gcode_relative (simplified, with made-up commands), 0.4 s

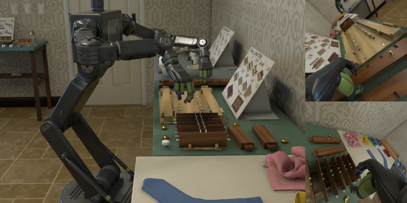R 537 -399 156, 0 0 -100, 77 -64 0, 32, tips 15 24 124, 24 70 125, 6 70 125, -10 40 67, -21 39 59. L 509 331 40, 0 1 -100, -25 97 1, 34, tips 15 -22 124, 23 -71 125, 7 -71 125, -10 -40 60, -21 -40 54. Base. Camera 803 -1794 588, -26 92 -30, 96 27 -2

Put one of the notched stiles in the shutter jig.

T1 G91 G1 X0.0 Y0.0 Z0.0 A0.0 B0.0 C0.0 S32.1
T2 G91 G1 X-15.1 Y-40.9 Z35.5 A-1.0 B0.0 C10.2 S19.5
T2 M100 (index) 0.6 -1.1 -0.1
T2 M100 (ring) 0.1 -0.9 -1.7
T2 M100 (little) 0.0 -0.5 -1.3
